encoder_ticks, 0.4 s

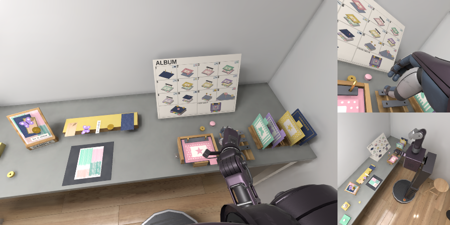R joints -25 12 8 116 -28 -39 59, 384 -312 961, 46 -12 -88, 69 -58 44, 17, tips 13 25 104, 20 54 105, 5 54 105, -8 34 54, -18 33 49. Torso joints 864. Base. Camera 120 -19 1576, 57 -14 -81, -24 -97 0
1765,2184,2138,3370,1733,1600,2724,17,13,25,104,20,54,105,5,54,105,-8,34,54,-18,33,49,864,0,0,2048

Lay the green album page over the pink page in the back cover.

1838,2201,2247,3355,1783,1441,2872,18,13,24,104,20,55,105,5,55,105,-8,34,56,-18,33,51,864,0,0,2048
